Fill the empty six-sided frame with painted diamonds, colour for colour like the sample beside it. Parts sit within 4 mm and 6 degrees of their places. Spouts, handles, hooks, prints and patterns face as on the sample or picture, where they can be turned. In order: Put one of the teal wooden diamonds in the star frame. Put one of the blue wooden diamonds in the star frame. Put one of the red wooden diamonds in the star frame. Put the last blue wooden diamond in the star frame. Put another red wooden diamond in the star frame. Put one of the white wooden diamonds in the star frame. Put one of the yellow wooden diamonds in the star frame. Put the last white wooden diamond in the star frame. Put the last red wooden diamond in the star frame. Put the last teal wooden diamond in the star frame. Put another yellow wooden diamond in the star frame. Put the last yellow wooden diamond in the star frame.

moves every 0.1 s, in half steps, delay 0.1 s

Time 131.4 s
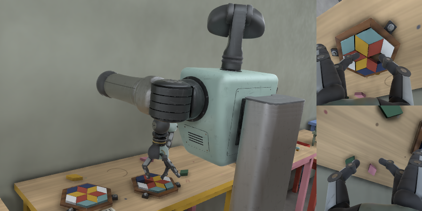C512 R528634640500600500469500405046t500467645i523600631m500531647r477601631e592529620 L509643568500600500404500473046t500533645i523400632m500469647r477398630e460541523

L401498505500478500500
L401500507500476500500i500496497
L403500507500474500500e465488468
L403502507502472502500i500498498
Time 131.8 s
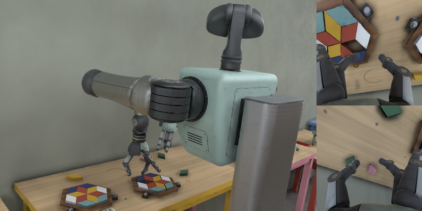C512 R528634640500600500469500405046t500467645i523600631m500531647r477601631e592529620 L487642570501600500410500456046t500533645i523398630m500469647r477398629e450539515

L401502507502472502500
L399502506500472500500
L399500506500470500500
L401500505500470500500
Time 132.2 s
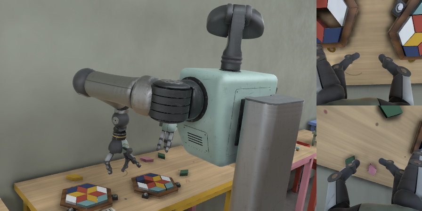C512 R528634640500600500469500405046t500467645i523600631m500531647r477601631e592529620 L464642572500600500423500437046t500533645i523398629m500469647r477398629e445540508

L403500505500472500500
L403500507502474502500
L401502507502476502500
L401504507500476500500
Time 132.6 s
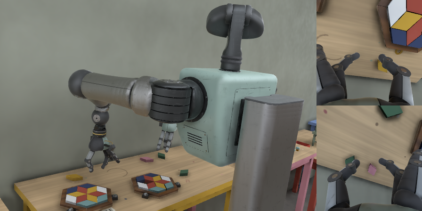C512 R528634640500600500469500405046t500467645i523600631m500531647r477601631e592529620 L442642574500600500437500422046t500533645i523398629m500469647r477398629e443541506

L407506505500480500500
L417512505500484502500
L437520505502488502500
L464528502
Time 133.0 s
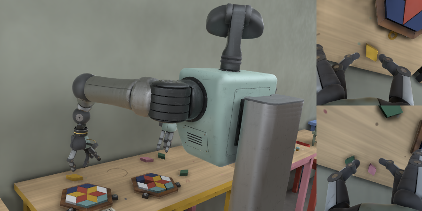C512 R528634640500600500469500405046t500467645i523600631m500531647r477601631e592529620 L424645576500600500448500415046t500533645i523398629m500469647r477398629e447545511

L486526498500498500500
L498514498
L502506496
hold
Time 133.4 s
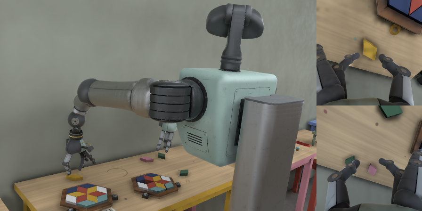C512 R528634640500600500469500405046t500467645i523600631m500531647r477601631e592529620 L422649576500600500448500414046t500533645i523398629m500469647r477398629e450548513

hold
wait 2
L503500494
hold
hold
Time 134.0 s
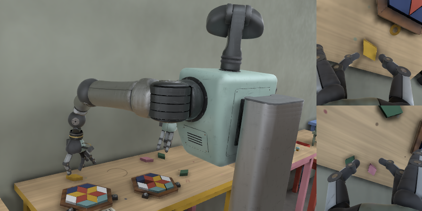C512 R528634640500600500469500405046t500467645i523600631m500531647r477601631e592529620 L422649576500600500448500414046t500533645i523398629m500469647r477398629e449548513

hold
L503516494t500498500m500503500
L503532492t500495499i500504504m500508498r500504504
L503534492502498500500t500497500i500499500m500503500r500499500
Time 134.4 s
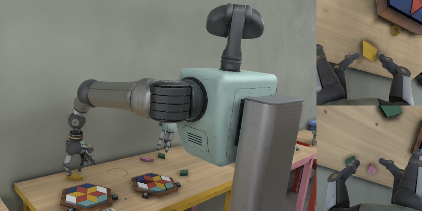C512 R528634640500600500469500405046t500467645i523600631m500531647r477601631e592529620 L422652576500600500448500414042t500531645i523398630m500471646r477398630e450550513

L502524496t500495500m500504500
L500512496m500502501
L502504496i500501500m500505499r500500499
Lt500495499i500503503m500509498r500503502
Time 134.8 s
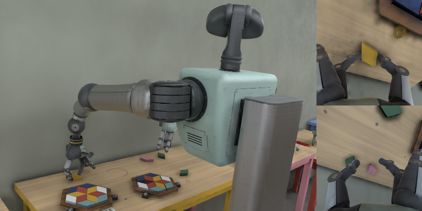C512 R528634640500600500469500405046t500467645i523600631m500531647r477601631e592529620 L422655576500600500449501414036t500528645i523399630m500474647r477399631e450552513

L502498496i500507505m500510497r500506505
L500480496t500493498i500507505m500510497r500506505
L507458495i500506505r500505504e489464495
L535446494500498500500i500507504m500509498e478454485
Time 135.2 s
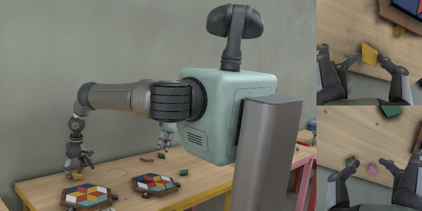C512 R528634640500600500469500405046t500467645i523600631m500531647r477601631e592529620 L422650576500600501449501414034t500528645i523407636m500476646r477407638e448549511

L565446491498496500500i500507504r500503502e480456478
L589462492498494500500i500507504e486470484
L604484492500492500500i500507504r500502501
L610498492500492500500i500507504r500502501
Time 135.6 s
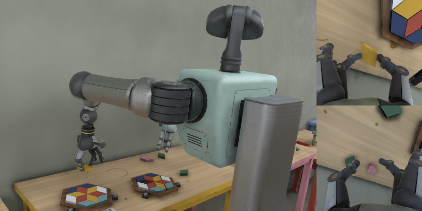C512 R528634640500600500469500405046t500467645i523600631m500531647r477601631e592530620 L441642575500600500453500412034t500527645i523415641m500475646r477411640e443542506

L609500494500492500500i500507503r500503502
L609502494500490500500i500505502r500504502e514498520
L610502492500490500500e521484529
L608500492500490498500
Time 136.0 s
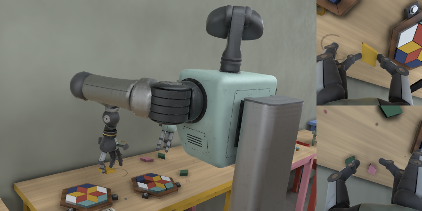C512 R528634640500600500469500405046t500467645i523600631m500531647r477601631e592529620 L465642574499600500459500409034t500527645i523422645m500475646r477415642e446541509

L607502494500490498500r500503501e526498533
Re496504500 L607504494498490500500r500504502e536492540
L605502494500490500500e537496543
L601504494500492498500r500504502e536508536
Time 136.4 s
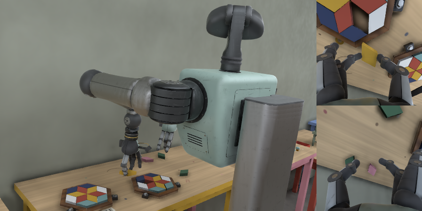C512 R528634640500600500469500405046t500467645i523600631m500531647r477601631e592529620 L489642573500600500467500406034t500527645i523422645m500475646r477419644e453540517

L589512494500494498500e538516537
L563520495
L537524494
L515520496
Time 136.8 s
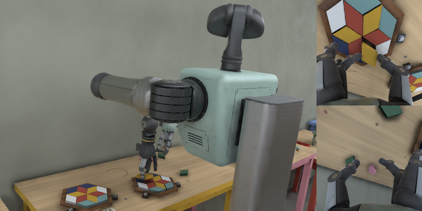C512 R528634640500600500469500405046t500467645i523600631m500531647r477601631e592529620 L503646573500600500469500405034t500527644i523422645m500475646r477421645e459544522

hold
L500504498
hold
hold
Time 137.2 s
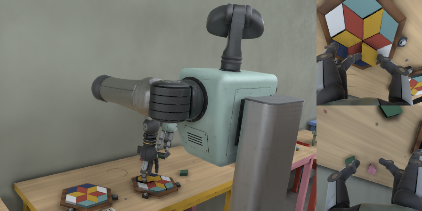C512 R528634640500600500469500405046t500467645i523600631m500531647r477601631e592529620 L504647572500600500469500405034t500527644i523422645m500475646r477421645e459545523

hold
hold
L498500498
L496500498
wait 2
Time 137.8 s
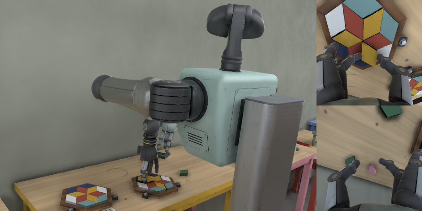C512 R528634640500600500469500405046t500467645i523600631m500531647r477601631e592529620 L504647573501600500469500405034t500527644i523422645m500475646r477421645e459545523

L500502498
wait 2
L500504498500498502500
L500508498
L500508498
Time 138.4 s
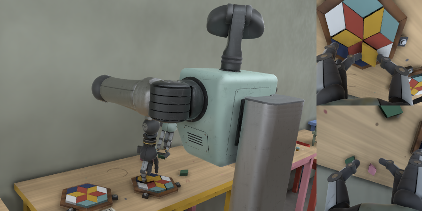C512 R528634640500600500469500405046t500467645i523600631m500531647r477601631e592529620 L504648573500600500470500405034t500527644i523422645m500475646r477421645e460546523

hold
hold
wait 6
L500502496
L500504496
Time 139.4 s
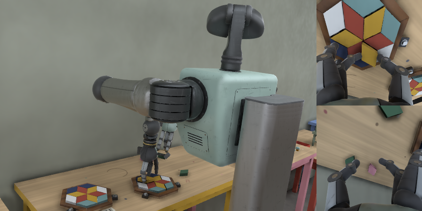C512 R528634640500600500469500405046t500467645i523600631m500531647r477601631e592529620 L504648573500600500470500405034t500527644i523422645m500475646r477421645e460546523

L500508498
L500508498
L500506496
L498506496
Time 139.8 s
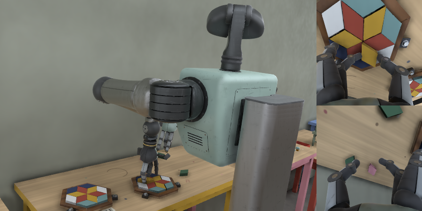C512 R528634640500600500469500405046t500467645i523600631m500531647r477601631e592529620 L504650573500600500470500405034t500527644i523422645m500475646r477421645e460547523

L498504498
hold
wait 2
Lt500497500m500505499
Lt500499500m500500501
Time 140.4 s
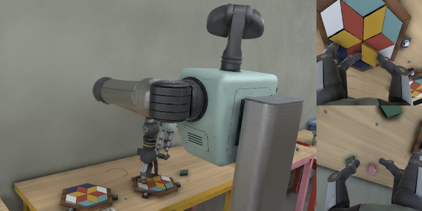C512 R528634640500600500469500405046t500467645i523600631m500531647r477601631e592529620 L504650573500600500470500405034t500527645i523422645m500475646r477421645e460547523

Lt500501500m500499500
hold
Lt500501500m500499500
Lt500501500m500499500
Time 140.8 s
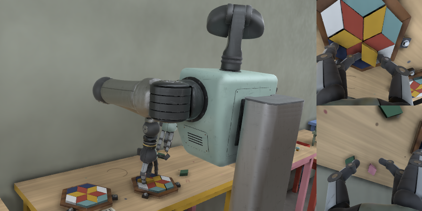C512 R528634640500600500469500405046t500467645i523600631m500531647r477601631e592529620 L503650573500600500470500405037t500529645i523422645m500474647r477421645e460547523

Lt500505500m500495500
hold
Lt500503500m500495500
Lt500501500m500496500
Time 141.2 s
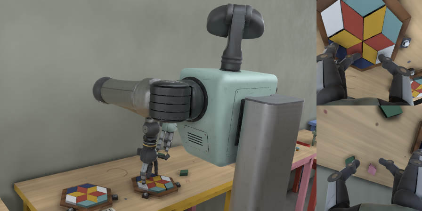C512 R528634640500600500469500405046t500467645i523600631m500531647r477601631e592529620 L504650573500600500470500405045t500533645i523422645m500470647r477421645e460547523

L500490496
L502472496
L508450499i500490495m500501500r500490495e498462500
Re496500500 L520430500i500486492m500501500r500486492e509432509
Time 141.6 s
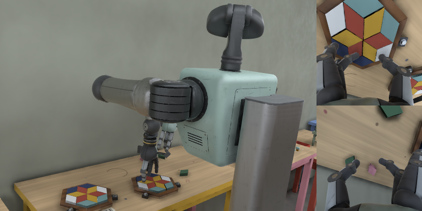C512 R528634640500600500469500405046t500467645i523600631m500531647r477601631e592529620 L504644573500600500470500405047t500533645i523420644m500467646r477420644e460543523

L532420504500500500500i500486492r500486492e520412514
L540422505i500487492r500488492e530416516
L540438503i500490493r500490492
L528456501i500492494r500494495e521464508
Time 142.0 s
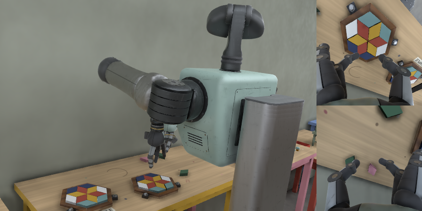C512 R528634640500600500469500405046t500467645i523600631m500531647r477601631e592529620 L512627574499600500470500405047t500533645i523402633m500468647r477403634e465527526

L516476500i500496496e512474503
L504490498r500496496e506484501
Li500497497e502494500
Li500498498
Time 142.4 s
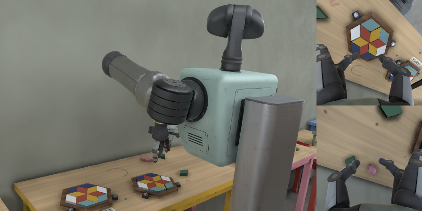C512 R528634640500600500469500405046t500467645i523600631m500531647r477601631e592529620 L514624575500600500470500405047t500533645i523401633m500468647r477402633e466524527

Lr500495496
hold
hold
L500502498i500498498
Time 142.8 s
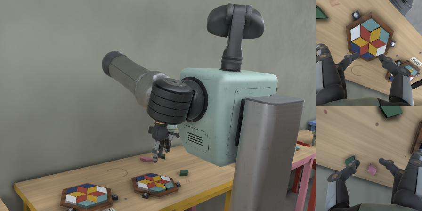C512 R528634640500600500469500405046t500467645i523600631m500531647r477601631e592529620 L514624575500600500470500405047t500533645i523402633m500468647r477399631e467524527

Lr500498498
hold
Li500497498
Lr500498498
Li500496497
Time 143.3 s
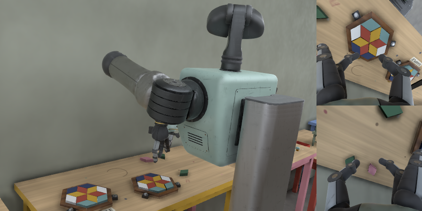C512 R528634640500600500469500405046t500467645i523600631m500531647r477601631e592529620 L514624575500600500470500405047t500533645i523402633m500468647r477399631e467524527

Li500495496r500497497
hold
hold
hold
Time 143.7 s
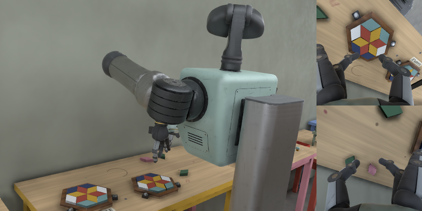C512 R528634640500600500469500405046t500467645i523600631m500531647r477601631e592529620 L514624575500600500470500405047t500533645i523398630m500468647r477399631e467524527

hold
